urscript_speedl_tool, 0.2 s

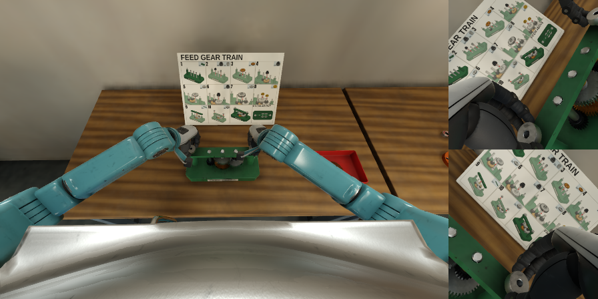R 103 555 327, 0 100 0, -6 0 100, 24, tips 14 26 124, 24 65 126, 6 65 126. L -114 555 324, 0 100 0, -37 0 -93, 24, tips 16 -25 124, 24 -64 125, 6 -65 125. Base. Camera 696, 0 87 50, 100 0 0

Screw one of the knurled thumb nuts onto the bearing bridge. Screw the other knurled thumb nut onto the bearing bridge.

speedl(in_tool([0.001, -0.002, 0.000, -0.01, 0.00, 0.52]), a=5) # right
rq_move(231) # right
set_thumb([0.000, 0.000, 0.000]) # right
set_index([0.000, 0.000, 0.000]) # right
set_middle([0.000, 0.000, 0.000]) # right
speedl(in_tool([-0.002, 0.001, -0.002, 0.00, -0.03, 0.52]), a=5) # left
rq_move(229) # left
set_thumb([0.000, 0.000, 0.000]) # left
set_index([0.000, 0.000, 0.000]) # left
set_middle([0.000, 0.000, 0.000]) # left
set_base([0.000, 0.000, 0.00])
